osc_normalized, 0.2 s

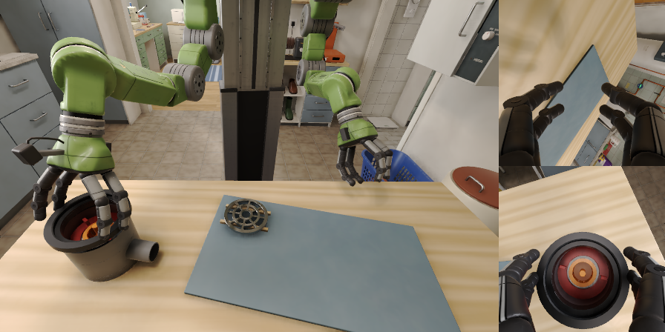R 566 -421 140, 44 -19 -88, -42 -91 -1, 116, tips 18 -66 146, 18 66 147, -18 73 145, -18 -72 145. L 486 201 101, 71 14 -69, 60 38 70, 52, tips 18 34 146, 18 -34 146, -18 -34 146, -18 35 146. Base. Camera 866 -178 468, -78 14 -61, 16 99 3

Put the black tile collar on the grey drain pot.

[0.011, -0.001, -0.043, 0.000, 0.000, 0.000, -0.85, 0.000, 0.000, 0.000, 0.000, 0.000, 0.000, 0.000, 0.000, 0.000, 0.000, 0.000, 0.000, 0.000, 0.000, 0.000, 0.000, 0.000, 0.000, 0.17, 0.000, 0.000, 0.000, 0.000, 0.000, 0.000, 0.000, 0.000, 0.000, 0.000, 0.000, 0.000, 0.000, 0.000, 0.000]
